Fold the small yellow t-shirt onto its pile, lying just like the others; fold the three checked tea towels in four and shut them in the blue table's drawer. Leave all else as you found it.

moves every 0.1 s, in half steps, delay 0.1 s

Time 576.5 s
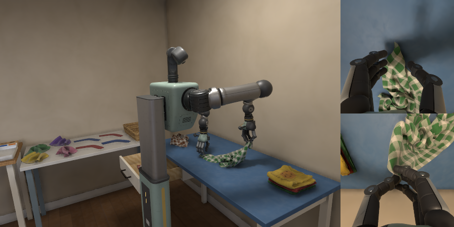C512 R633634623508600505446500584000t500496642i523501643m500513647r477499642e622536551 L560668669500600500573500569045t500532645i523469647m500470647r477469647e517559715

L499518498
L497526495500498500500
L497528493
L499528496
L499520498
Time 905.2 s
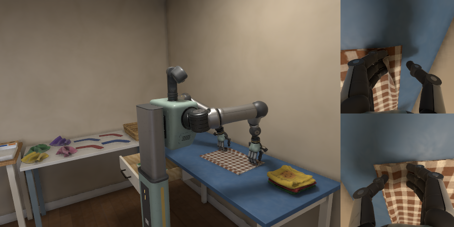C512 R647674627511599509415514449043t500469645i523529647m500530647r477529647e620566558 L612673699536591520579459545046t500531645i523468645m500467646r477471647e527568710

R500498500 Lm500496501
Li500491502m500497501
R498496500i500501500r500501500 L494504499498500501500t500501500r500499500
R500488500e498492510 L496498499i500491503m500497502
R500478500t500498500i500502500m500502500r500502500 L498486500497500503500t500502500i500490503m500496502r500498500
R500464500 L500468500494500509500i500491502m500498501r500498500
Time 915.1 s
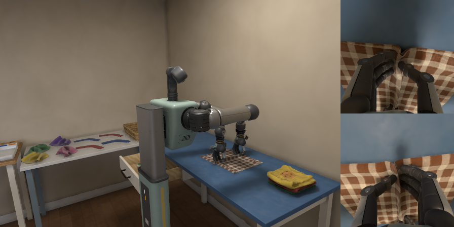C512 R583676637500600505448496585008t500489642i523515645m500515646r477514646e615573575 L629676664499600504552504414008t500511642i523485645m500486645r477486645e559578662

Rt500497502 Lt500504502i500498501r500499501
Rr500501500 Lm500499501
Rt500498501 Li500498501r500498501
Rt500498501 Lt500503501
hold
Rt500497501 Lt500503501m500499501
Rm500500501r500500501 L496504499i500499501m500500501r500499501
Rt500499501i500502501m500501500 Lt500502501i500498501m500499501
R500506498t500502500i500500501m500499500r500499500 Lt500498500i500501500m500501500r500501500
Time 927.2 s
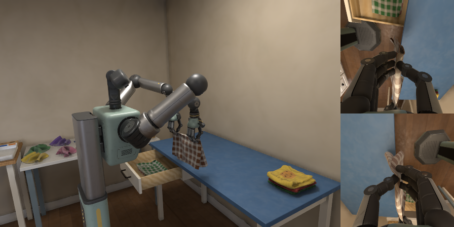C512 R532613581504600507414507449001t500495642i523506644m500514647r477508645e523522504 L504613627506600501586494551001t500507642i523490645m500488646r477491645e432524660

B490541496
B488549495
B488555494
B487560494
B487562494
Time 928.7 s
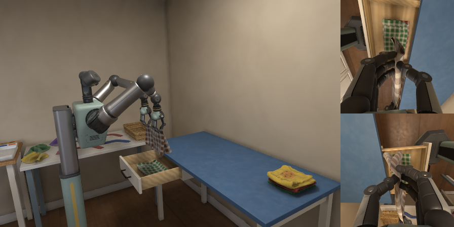C512 R472612643505600506411507454001t500495642i523506644m500514647r477508645e461522565 L447613690507600500589493545001t500507642i523490645m500488646r477491645e380524727

B496518498
hold
hold
hold
hold
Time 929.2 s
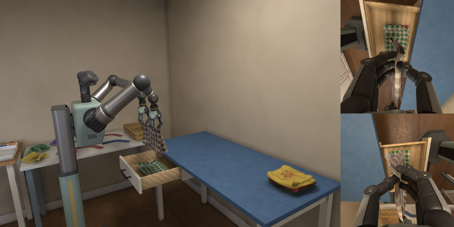C512 R470613645505600506411507454001t500495642i523506644m500514647r477508645e458522568 L445613693507600501589493545001t500507642i523490645m500488646r477491645e377524730

hold
hold
hold
hold
hold
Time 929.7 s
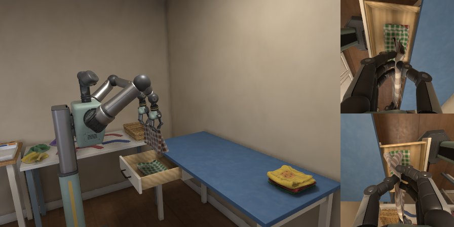C512 R470612645505600506411507454001t500495642i523506644m500514647r477508645e458522568 L445612693507600501589493545001t500507642i523490645m500488646r477491645e377524730

R499498498500500500500 L499498498
hold
hold
hold
hold
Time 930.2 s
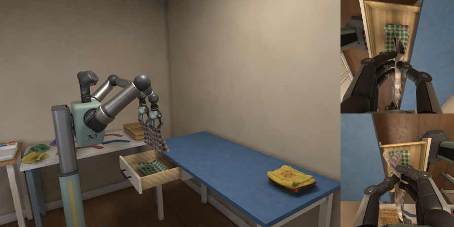C512 R470612645505600506412507454001t500495642i523506644m500514647r477508645e458522568 L445612693507600501589493545001t500507642i523490645m500488646r477491645e377524730

hold
hold
hold
hold
hold
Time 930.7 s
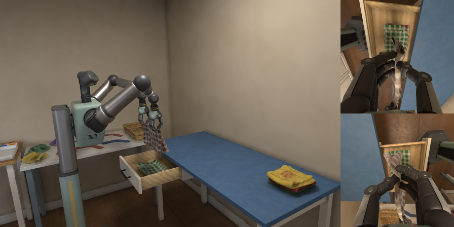C512 R470612645505600506412507454001t500495642i523506644m500514647r477508645e458522568 L445612693507600501589493545001t500507642i523490645m500488646r477491645e377524730

hold
R492504498500502500500 L491504502
R482508500500504500500 L483508502
R469518503500508502500 L470518505500500502500
R456526504498510501500 L457526508497500503500
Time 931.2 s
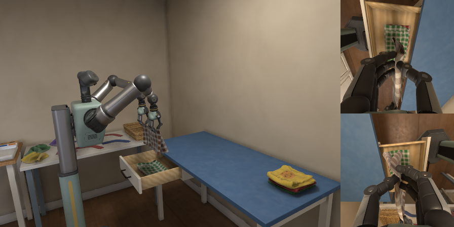C512 R467614646504600506410506456001t500495642i523506644m500514647r477508645e458523569 L442614693507600501589494545001t500507642i523490645m500488646r477491645e376525732

R447536506497512503500 L448536510497500503500
R443542505497514503500 L444542510499500504500
R444548501499514504500 L445548508499500504500
R449550498499514504500 L448548504497500503500
R454552495497516505500 L453550499497500505500e491524521
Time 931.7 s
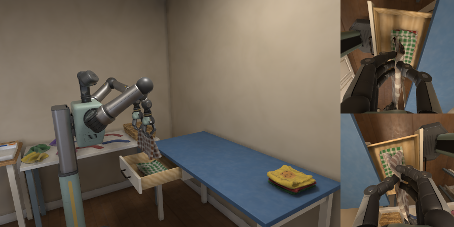C512 R453626647502600504406503466001t500495642i523506644m500514647r477508645e462528575 L428626695504600498589497546001t500507642i523490645m500488646r477491645e370532740

R459552492497516505500 L460552497
R462554487499516504500e512526517 L463554491
R467556484500516502500 L465556490499500504500i500509496
R469558482500518500500 L470558489
R474560481500520500500 L472560487
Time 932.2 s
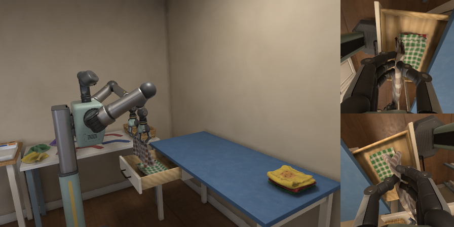C512 R444641645499600503402500479001t500495642i523506644m500514647r477509645e465535580 L419641693501600497589500546001t500507642i523490645m500488646r477491645e371539744

R477558482498518501500 L474558488
R481552485498516500500 L479550491
R486538489500512500500 L485536494e515518499
R492522492500508500500 L490522498
R496510493 L494510499
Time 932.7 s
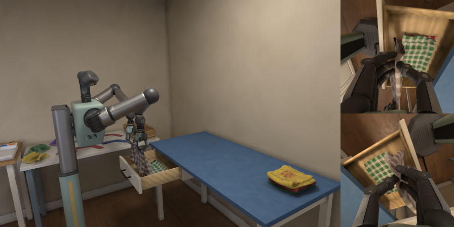C512 R440652643499600502400499490001t500495642i523506644m500514647r477510645e468543583 L415652691501600497589500546001t500507642i523490645m500488646r477491645e375545744

hold
Rt500516491 L498500501
hold
hold
hold
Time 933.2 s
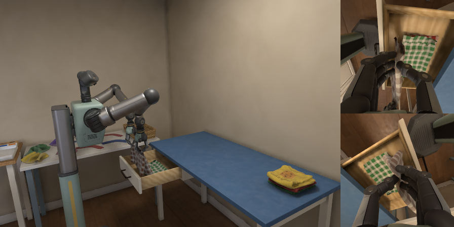C512 R440653643499600502400499491001t500495642i523506644m500514647r477510645e468544584 L415653690501600497589500546001t500507642i523490645m500488646r477491645e375545744

hold
hold
L498500501
hold
hold
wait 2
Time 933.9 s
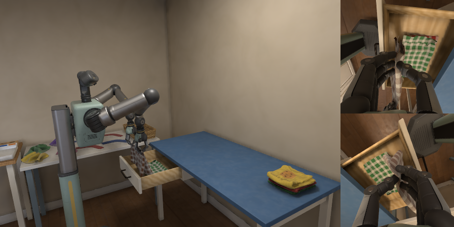C512 R440653643499600503400499491001t500495642i523506644m500514647r477510645e468544583 L415653690501600497589500546001t500507642i523490645m500488646r477491645e375545744

hold
hold
hold
R503502497 L501502502
R507508497 L505508505
R512516501 L510516509
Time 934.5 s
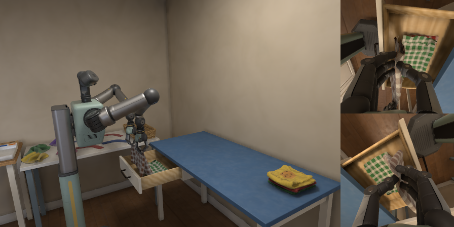C512 R440654643499600503400499491001t500495642i523506644m500514647r477510646e468544584 L416653691501600497589500546001t500507642i523490645m500488646r477491645e376546744

R518522504 L516522512
R525526508500502498500 L523526516502502499500
R531526509501500496500e502514511 L527528517503502497500
R533526510501498494500 L531528518503500497500
R534526512501498494500 L532526520503500495500
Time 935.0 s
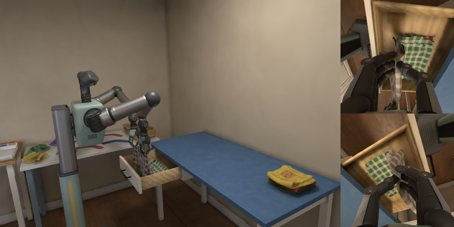C512 R447660647501600503401501489001t500496642i523506644m500514647r477510646e469548586 L423660694503600498589498546001t500507642i523490645m500488646r477491645e379551744

R532526512501498494500 L530526519503500495500
R533526510501498494500 L528528519503500495500
R531530509501496494500 L526530519
R531532509501494494500 L527530517503500497500
R529532509501494494500 L527532517505500495500e512538503
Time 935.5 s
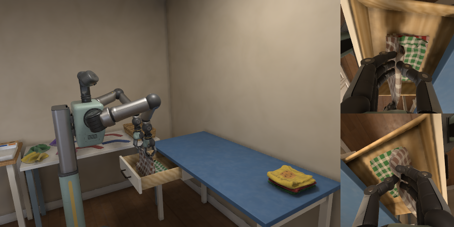C512 R456668651505600505401506484001t500496642i523506644m500514647r477510646e470553589 L431668698507600500588494546001t500507642i523490645m500488646r477491645e383556743

R527532508501494494500 L525534518
R527534508501492494500 L525536518503502497500
R527536508501492494500e504534507 L525536516503502495500
R527536508501492494500e508546500 L523536516503500495500
R527536506501492496500e505540503 L523534516503500495500
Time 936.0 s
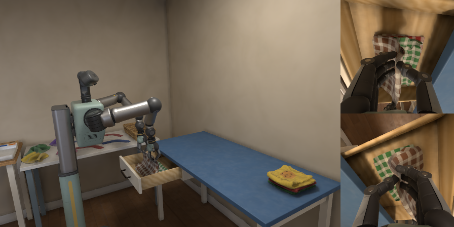C512 R463677655509599507403510476001t500496642i523506644m500514647r477509645e471561592 L439677702511599502588489546001t500507642i523490645m500488646r477491645e386564743

R527534506501492494500e503532507 L525534516
R525534508501494494500e503536507 L525536516503500497500e509538496
R527534508501494494500r500490496e503544503 L525536518503500495500e504548499
R527534508499492494500e501540506 L523534518e504544499
R527534508499492494500 L523534518503502497500e510530494
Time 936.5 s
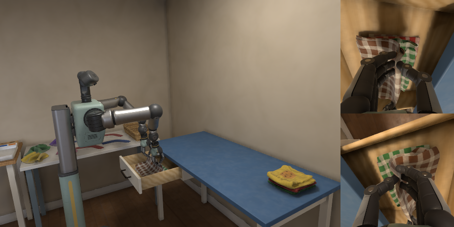C512 R471688659513599509407515468001t500495642i523506644m500514647r477509645e471571593 L447687706515599504588485546001t500507642i523490645m500488646r477491645e388573742

R527534508501492494500e501536506 L525536518505502495500
R527534508501492494500e500544500 L525536518505500495500e512518493
R527534506501492494500e497540503 L523534516503500495500e515526487
R525532506499494494500 L521532515e511524490
R521528505501496496500 L517528514503500497500e508524492
